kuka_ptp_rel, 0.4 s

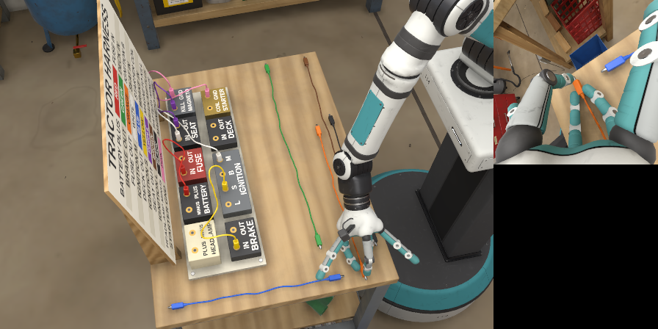R joints -24 39 125 98 40 23, 432 340 24, 1 70 -71, -1 -71 -70, 22, tips 0 -19 147, 113 -36 129, 12 15 147, -13 15 147, -110 -36 132. Torso joints 745. Base. Camera 732 747 1171, -6 -55 -84, -98 18 -5

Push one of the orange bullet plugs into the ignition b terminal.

PTP_REL {A1 0.04, A2 -2.37, A3 0.81, A4 -1.85, A5 -0.18, A6 2.37}
GRIP(18.8)
SET_thumb({thumb_x 0.0, thumb_y -0.7, thumb_z 0.4})
SET_index({index_x 1.1, index_y -0.2, index_z -0.5})
SET_middle({middle_x 0.0, middle_y -2.6, middle_z 0.0})
SET_ring({ring_x -0.9, ring_y -2.2, ring_z -0.1})
SET_little({little_x 0.6, little_y -0.1, little_z -0.2})
